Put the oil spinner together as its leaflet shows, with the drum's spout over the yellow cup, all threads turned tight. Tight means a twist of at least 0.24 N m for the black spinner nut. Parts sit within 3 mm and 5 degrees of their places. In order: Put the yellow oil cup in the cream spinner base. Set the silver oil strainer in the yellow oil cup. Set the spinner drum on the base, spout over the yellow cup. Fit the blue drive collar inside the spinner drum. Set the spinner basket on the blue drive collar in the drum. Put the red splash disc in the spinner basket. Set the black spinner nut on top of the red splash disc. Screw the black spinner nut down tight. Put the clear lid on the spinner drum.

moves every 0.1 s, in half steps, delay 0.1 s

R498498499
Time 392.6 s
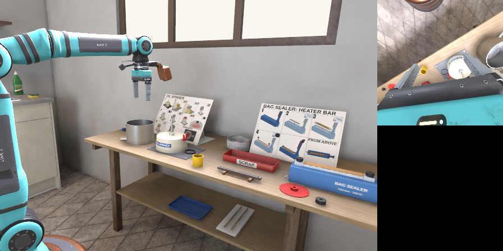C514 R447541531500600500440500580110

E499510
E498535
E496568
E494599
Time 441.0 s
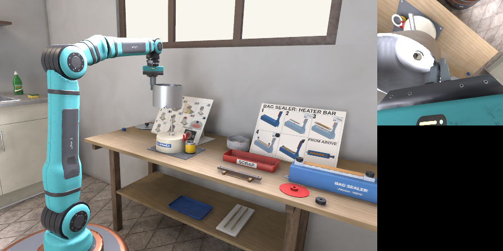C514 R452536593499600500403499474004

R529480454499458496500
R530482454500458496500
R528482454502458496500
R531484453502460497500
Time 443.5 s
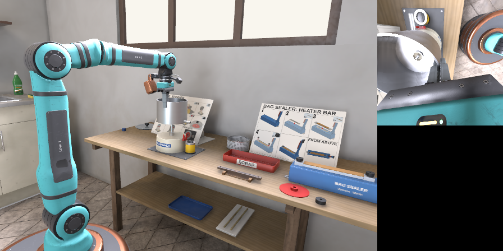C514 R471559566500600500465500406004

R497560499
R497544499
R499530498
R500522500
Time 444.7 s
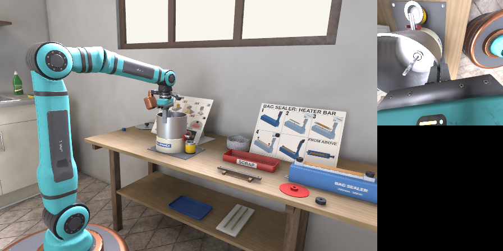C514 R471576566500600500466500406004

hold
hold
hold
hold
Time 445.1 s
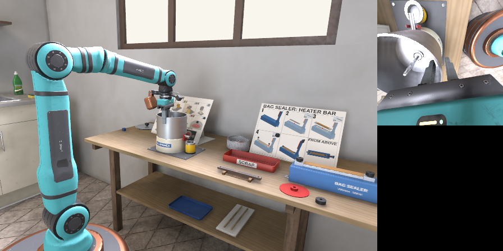C514 R471577566499600501466501406024

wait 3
R497498499
hold
R497498499
hold
hold
R499476498
R499454498
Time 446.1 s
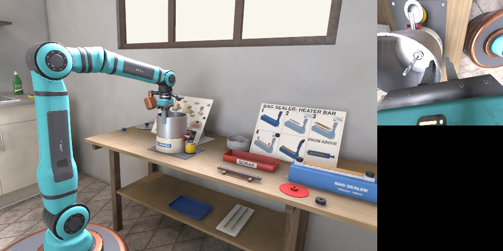C514 R471577566499600501466501406024

R497434499
R493428505502502499500
R480428522507508502500
R465436545512514504500
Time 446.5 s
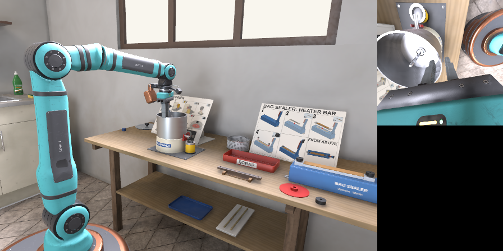C514 R470565567499600502465502406024

R448456570519520505500
R435478588526524504500
R426498598528528505500
R423512600530530502500
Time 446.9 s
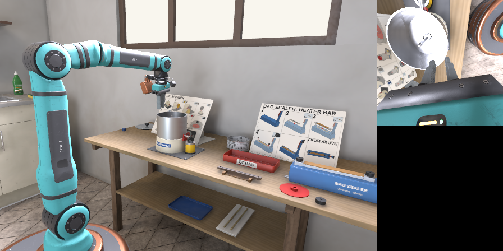C514 R460558581498599515453512413024

R426524600531530501500
R428528598529530500500
R430532597526530501500
R431532596523532499500
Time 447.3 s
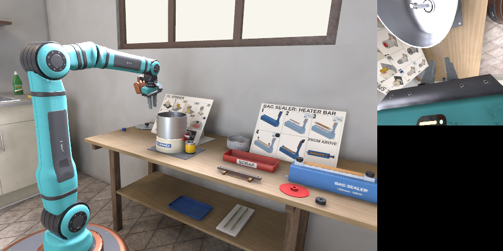C514 R447562600502595532436526427024

R431534594518532499500
R430532594516532498526
R430534592511530499500
R430536590506530499500
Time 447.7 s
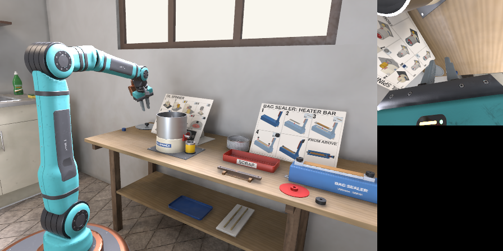C514 R434569618511591540423533445040

R431536588500530500500
R430536589496530502500
R430534588493530505500
R428534585489530508500
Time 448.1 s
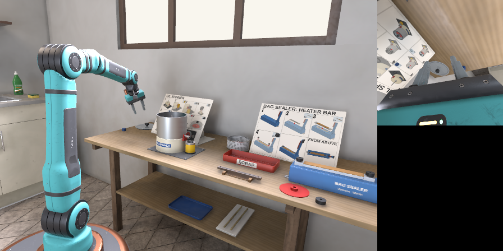C514 R421576635518591536414532461050

R429536583485530511500
R427536582483530513500
R428536582481530515500
R426538582481530518500
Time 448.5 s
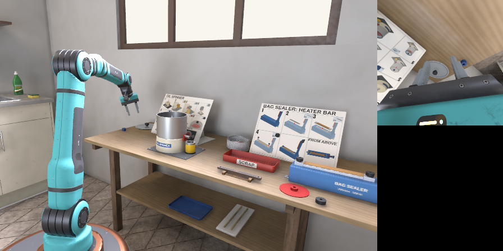C514 R407583651518596523405523477050

R427542582481530520500
R427546581482530521500
R430554576483528520500
R436560569486528519500
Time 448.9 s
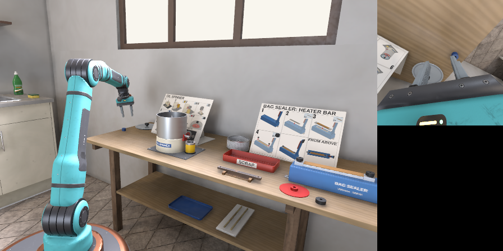C514 R394592667508599508401509494050

R454560551489520516500
R470552532494512510500
R487532513498506504500
R494512502
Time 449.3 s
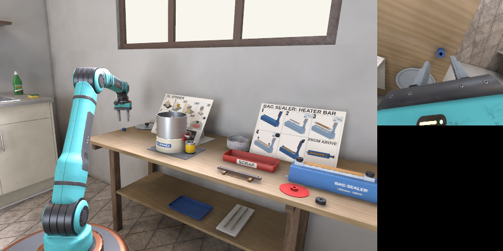C514 R386603676500600501400500506050

hold
hold
hold
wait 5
R502520496
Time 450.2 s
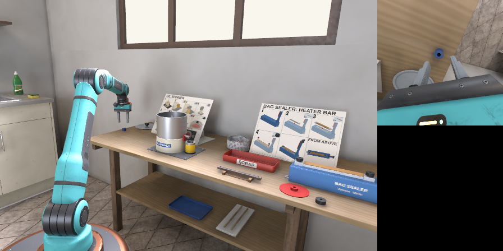C514 R385604677500600501400500507050

R504544496
R504556496
R502546496
R500526496
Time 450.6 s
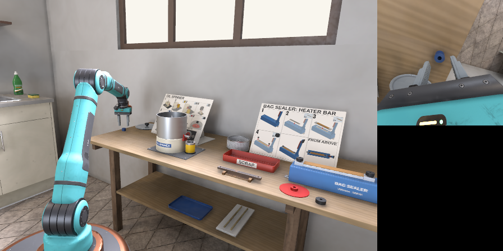C514 R386612676500600501400500507050

hold
hold
R498496498500500502460
R498496498500500502460
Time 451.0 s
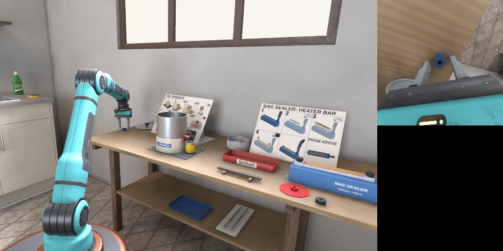C514 R386615676500600501400500507047

R500496498500500500464
hold
hold
hold
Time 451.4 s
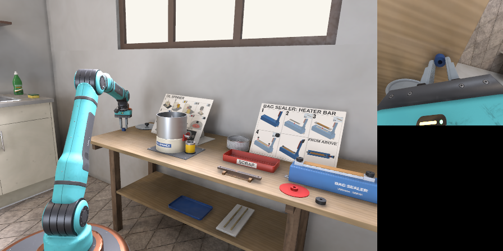C514 R386615676500600501400500507027

hold
hold
R500496498500500500510
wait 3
R500498498
R500502496498500500500
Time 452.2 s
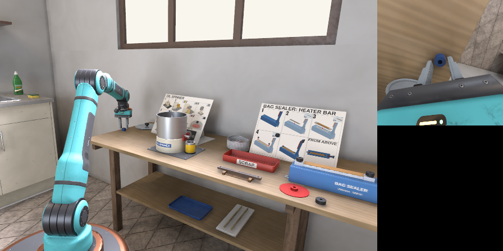C514 R386615676500600501400500507037

R500504496
hold
hold
R500496496500500500464
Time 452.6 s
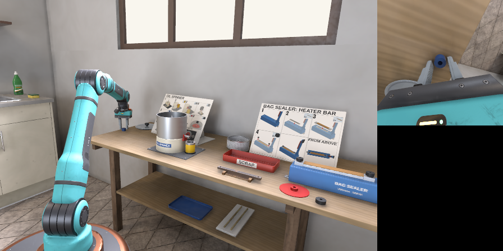C514 R386616676500600500400500507037

hold
hold
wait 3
R502470496
R505442492
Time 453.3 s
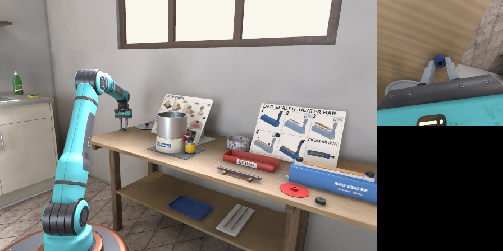C514 R386615676500600499400500507027

R519414481502504500500
R532404466500508500500
R548406450500510500500
R560414438500512500500
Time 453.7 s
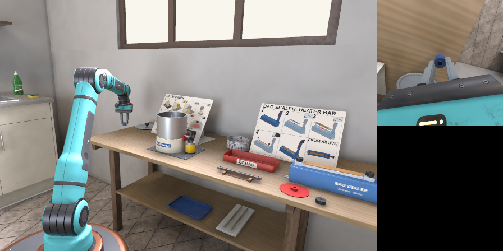C514 R391598671500600500401500511027

R569426430500514500500
R573436426500514500500
R575444423500516500500
R577448421500516498500
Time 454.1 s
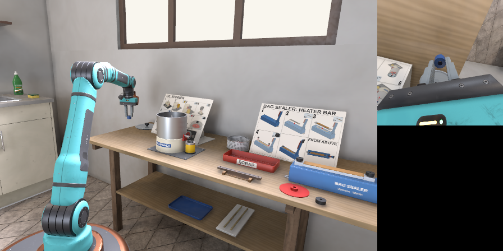C514 R403587659499600500402499519027

R579452418500516498500
R579454419498516499500
R580454419498516501500
R579454420500516500500
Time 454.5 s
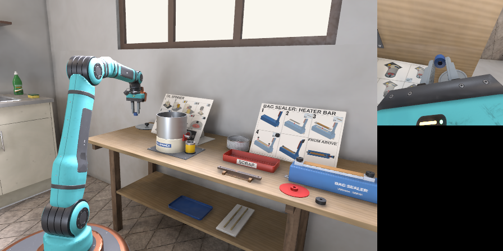C514 R420578643499600500405499531027

R579454420499516498500
R579454419499516498500
R578456419499516498500
R579454420500516500500
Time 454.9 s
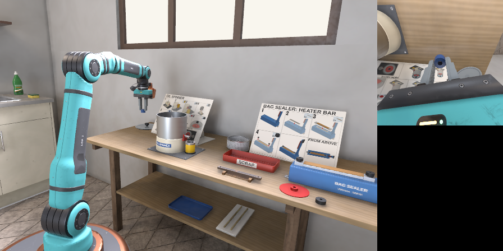C514 R433571630499600500408499539027

R578454419500516500500
R579454420499516498500
R580456419499516498500
R580456417499516498500
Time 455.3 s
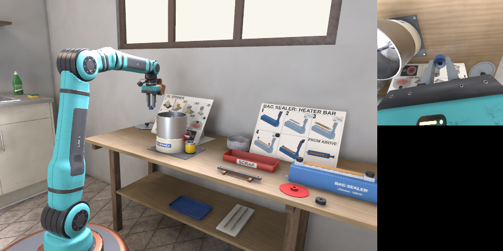C514 R448563615499600500413499549027

R582458418499516498500
R582462419499516498500
R582472417499516498500
R581484417500516500500
